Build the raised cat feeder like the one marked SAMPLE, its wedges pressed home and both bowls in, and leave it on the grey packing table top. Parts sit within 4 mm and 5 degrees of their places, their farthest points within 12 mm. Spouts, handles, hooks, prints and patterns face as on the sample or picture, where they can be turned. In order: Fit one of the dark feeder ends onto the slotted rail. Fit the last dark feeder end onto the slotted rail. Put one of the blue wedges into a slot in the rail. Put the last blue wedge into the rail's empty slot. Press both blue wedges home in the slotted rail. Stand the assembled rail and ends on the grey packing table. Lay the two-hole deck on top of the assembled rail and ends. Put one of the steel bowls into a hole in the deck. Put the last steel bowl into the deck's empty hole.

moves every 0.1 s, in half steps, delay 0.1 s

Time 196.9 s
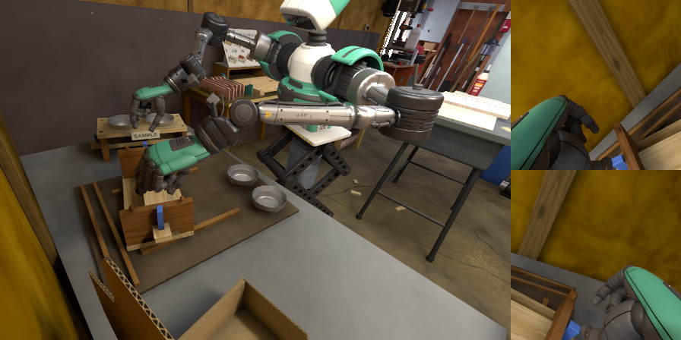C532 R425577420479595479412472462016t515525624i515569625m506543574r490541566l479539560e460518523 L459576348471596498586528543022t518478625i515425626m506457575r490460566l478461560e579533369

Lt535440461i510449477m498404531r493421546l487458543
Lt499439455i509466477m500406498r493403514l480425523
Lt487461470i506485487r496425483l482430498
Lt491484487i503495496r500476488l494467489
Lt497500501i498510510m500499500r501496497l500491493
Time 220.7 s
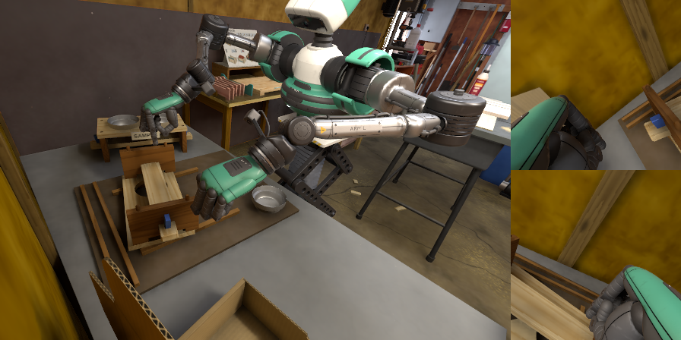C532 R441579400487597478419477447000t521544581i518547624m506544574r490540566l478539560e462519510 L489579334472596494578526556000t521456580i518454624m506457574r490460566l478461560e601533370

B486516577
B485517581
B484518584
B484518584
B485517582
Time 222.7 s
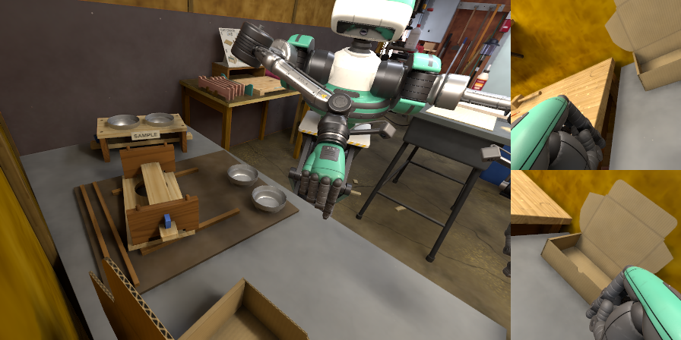C532 R541579344501597474462477410000t521544581i518547624m506544574r490540566l478539560e498519444 L619579317479595479531527591000t521456580i518452624m506457574r490460566l478461560e693533412

R424510532502514494500e455500535 L464476546507486522500
R405512539502518494500e447500545 L455472558509482529500
R397512543502520494500e445502552 L451470563510482531500
R392514545505520493500e446506555 L452472566512482532500
R390512543505520493500e449508558 L451468563509480533500
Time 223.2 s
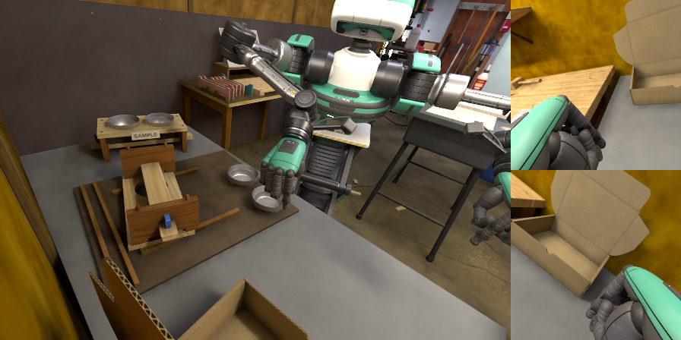C532 R520582353502597475449480416000t521544581i518547624m506544574r490540566l478539560e487520453 L608573330461590481513525596000t521456580i518452624m506457574r490460566l478461560e697533415

R390514543505522493500e453510559 L451472563511480534500
R392512544503522492500e460506558 L451472563512480532500
R392512544503520492500 L454472562510482529500
R392512544502520494500 L458474555509484529500
R392516545504520495500 L470484542507488522500
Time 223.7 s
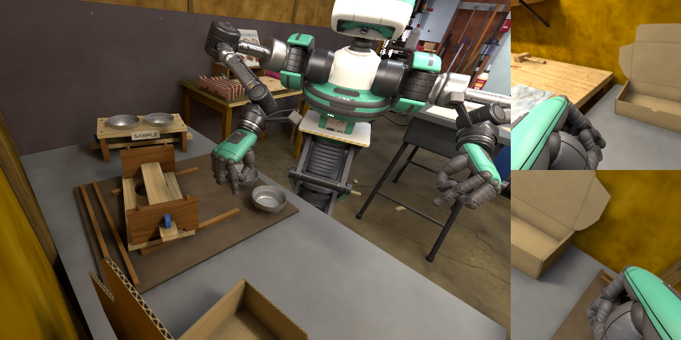C532 R493585364505597477434486426000t521544581i518547624m506544574r490540566l478539560e475521468 L596565345441578480491518598000t521456580i518452624m506457574r490460566l478461560e698533417

R392514544504522495500e475512550 L480488525505492515500
R393514542505522493500e481506546 L490494511
R393514542505522493500e483508545
R390508543502520494500e485508548
R392514545502520494500
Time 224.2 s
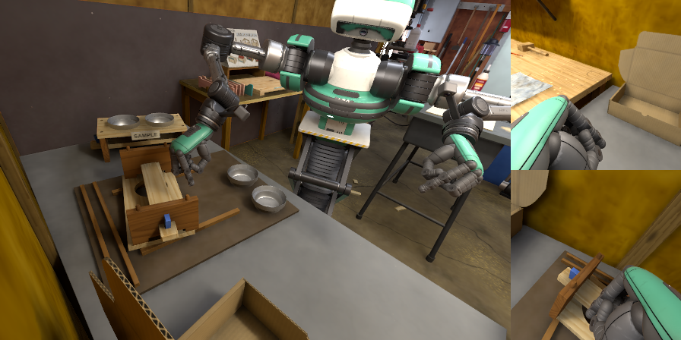C532 R466589374506598479421492440000t521544581i518547624m506544574r490540566l478539560e469525481 L592562350435573479484514598000t521456580i518452624m506457574r490460566l478461560e698534417

R399514542502520494500
R410510535504518495500
R435508525503512497500
R458504516501508498500
R482500508
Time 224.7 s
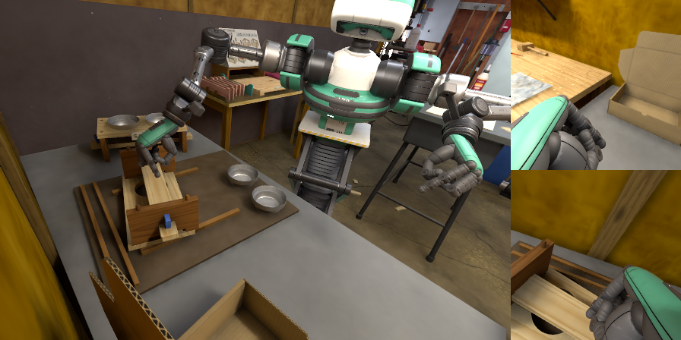C532 R444592384508598481413497451000t521544581i518547624m506544574r490540566l478539560e467528489 L592563350435574480485514598000t521456580i518452624m506457574r490460566l478461560e698534417

R495498502500502500500
hold
hold
R500500500
Rt500501502i499503501m500500501
Rt499498517i499518504m499501511
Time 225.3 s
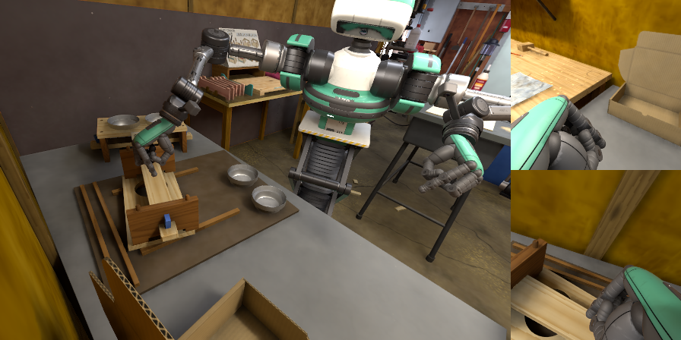C532 R443592384508598480412497452000t521544581i518547624m506544574r490540566l478539560e466528489 L592563350435574479485514598000t521456580i518452624m506457574r490460566l478461560e698534417

Rt497481538i501537504m499509532
Rt495458540i502543501m499538546l501500500
Rt496448524i505536498m501559537
Rt498463506i505525496m501544518
Rt499482498i504515496m501527502
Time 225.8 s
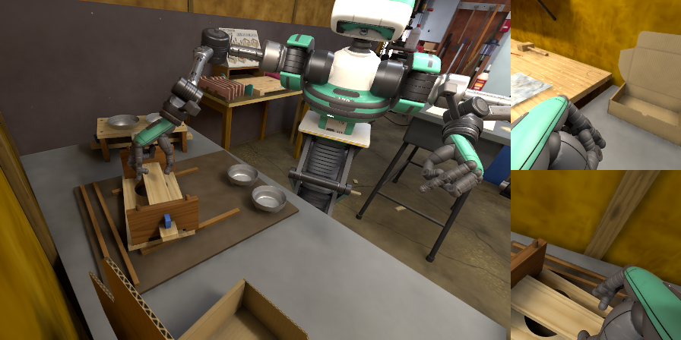C532 R443592384508598480412497452063t516507625i519591628m505578623r490540566l478539560e466528489 L592563350435574479485514598000t521456580i518452624m506457574r490460566l478461560e698534417

Rt499494498m500511499
Ri501503499m500507499
R500500500t500502501i501495501m500498500
R500510500t500508501i500489501m500491500
R501524498t500510501i500487501m500489500
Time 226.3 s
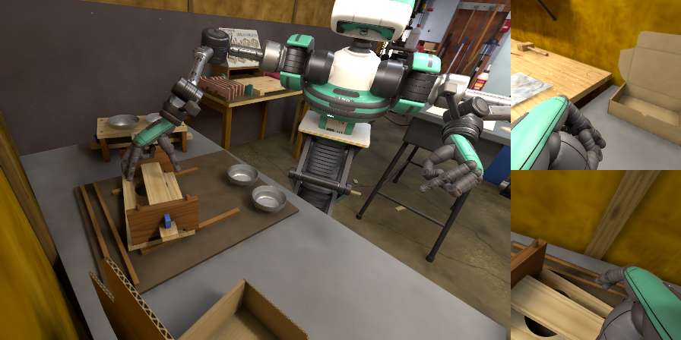C532 R443592384508598480412497452096t515489623i524604625m506605625r490540566l478539560e466528489 L592563350435574479485514598000t521456580i518452624m506457574r490460566l478461560e698534417

R501542498t500512501i500495500m500490500e502502488
R501554498i500496500m500495500
R500550500t500501500i500499500m500499500
R500538500t500508500i500490500m500493499r500501498l501500498
R499520502t500498499i500499500m500498500r500501500l501500500
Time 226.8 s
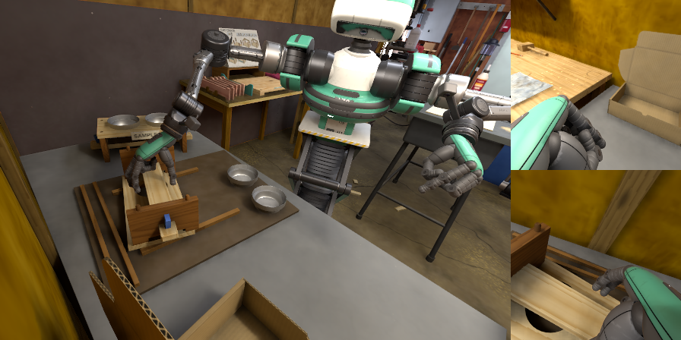C532 R443602384508598481412497452075t515502626i523592626m506593626r490540566l478539560e467530487 L592563350435574479485514598000t521456580i518452624m506457574r490460566l478461560e698534417

Rr500500501
Rt500497499
Rt500508500i500493500m500493499r500500499l500500499
Rt500500499i500499500m500498500r500500501l500500499
Rt500503500i500495500m500494500r500500501
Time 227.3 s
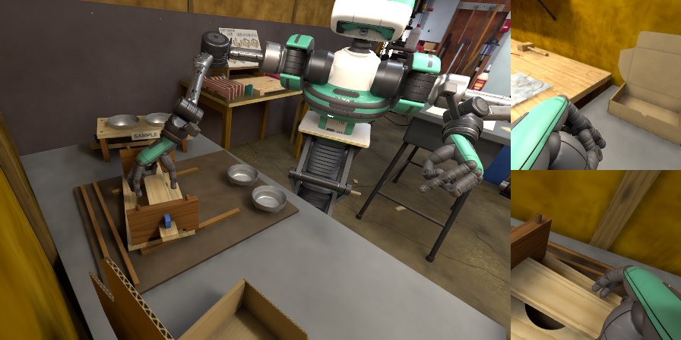C532 R442605384508598480412497452070t515504625i523589626m506589625r490540566l479539560e467531486 L592563350435574479485514598000t521456580i518452624m506457574r490460566l478461560e698534417

Rt500506500i500492500m500492501r500500501
Rt500512500i500489500m500488500
Ri500489500m500489500
Rt500510500i500495500m500494500
Rt501509499i500495499m500495498r500500499
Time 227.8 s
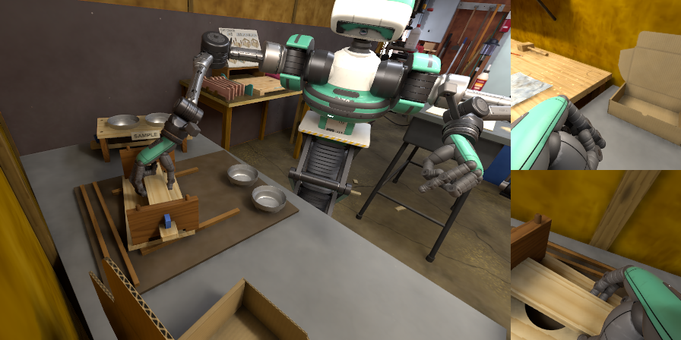C532 R442605384508598480412497452049t515513625i524577626m506577626r490540566l479539559e467531486 L592563350435574479485514598000t521456580i518452624m506457574r490460566l478461560e698534417

Rt502527494i499487497m500488495r500500497l500500498
Rt504542487i498479495m500480492
Rt504542486r500500497l501500497
Rt504544485i498476494m499477492r500500497
Rr500500497l501501498
R500488500t503543485r500500497l500501498
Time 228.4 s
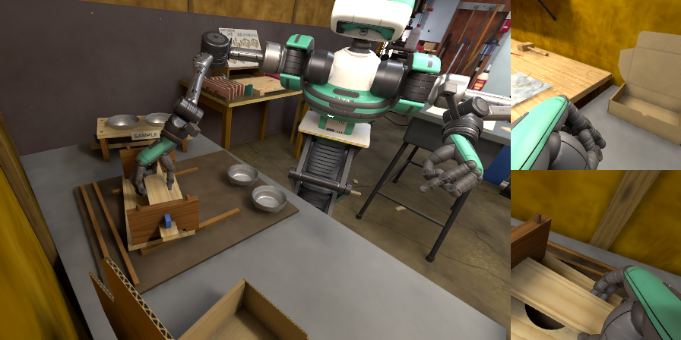C532 R442605384508598480412497452046t515515624i524576625m506575625r490540562l479539556e467531486 L592563350435574479485514598000t521456580i518452624m506457574r490460566l478461560e698534417

R501476498t503540487i498478494m499479493r500500497l500500498
R501458498500500500500t503536490i498480496m500481494l500500498
R504446500t503532491i498482496m500483495r500501497l500501498
R519450494500496500500t503530493i498484497m500484496l500501498
R538466489500488500500t503528494i498485497m499485496
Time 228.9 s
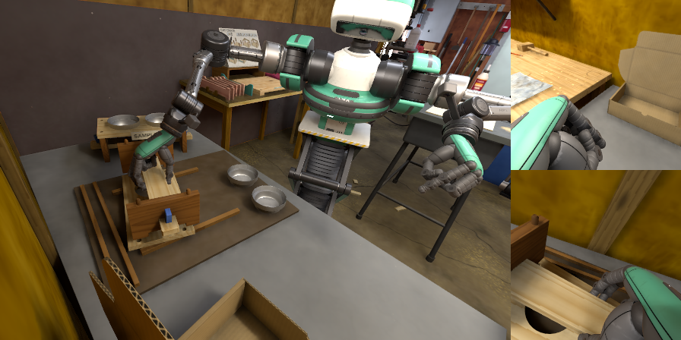C532 R443598384508598481412498452046t515515625i524576626m507575625r490540558l479540553e467529488 L592563350436574480485514598000t521456580i518452624m506457574r490460566l478461560e698534417

R566486477500480500500t503527494r500501499l500501499e504488484
R588498469500474500500t502526494i499486497m499486496
R603506463500470500500t502528494i499485497m500485496r499501499
R607508463501468498500t503533491i499483496m500483494r499501499
R610508462501466498500t503537490i498481496m499481494r500502499e512496462
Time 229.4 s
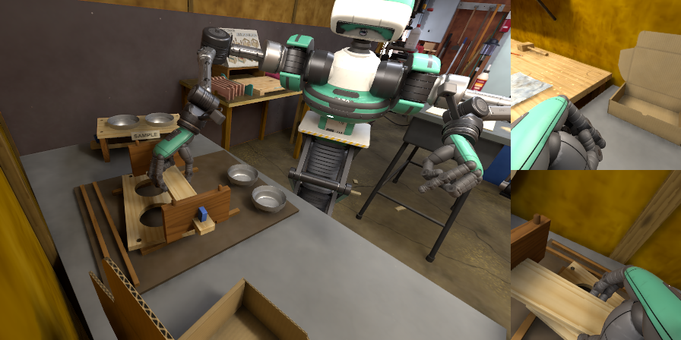C532 R460595378511598482422497438046t515514624i524576626m506575626r490542556l478542551e468527484 L592563350436574480485514598000t521456580i518452624m506457574r490460566l478461560e698534417

R608506461500466500500e516490457
R608506461500468500500
R608506461500468500500t503536490m500482494
R610510462500468500500t503535491i498482496m500483495
R608506461500466500500e530498443
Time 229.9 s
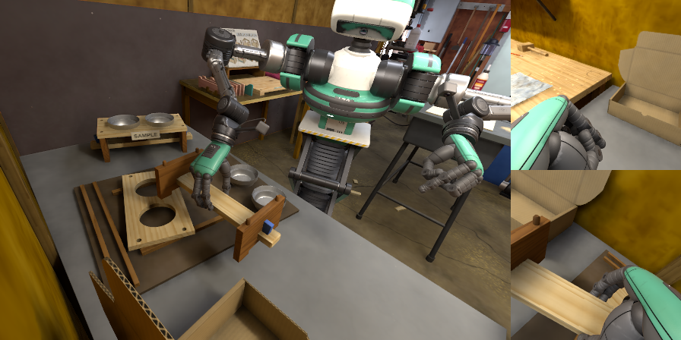C532 R487598368515598487443498418046t515514624i524575626m506574625r490543556l478542551e472527473 L592563350435574479485514598000t521456580i518452624m506457574r490460566l478461560e698534417

R608508461500466500500t503533492i499483496m499484495e531500443
R608504461500468500500e536500443
R609508463501468498500t503532492i499484496e538508442
R611502460499468497500t503531493m500485495e545506440
R608508461500468500500i498485497e549512441
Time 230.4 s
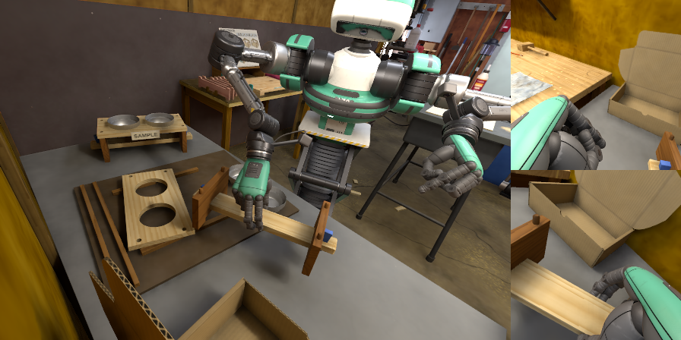C532 R515600358518598493468499405046t515514624i524575626m506575626r490543556l478542551e480527459 L592563350435574479485514598000t521456580i518452624m506457574r490460566l478461560e698534417

R608506461498468499500e553512443
R606508462500468500500e556516446
R603508463498470499500t503532492i498484496m499484495e560518447
R584512469498474499500
R561524480498482499500
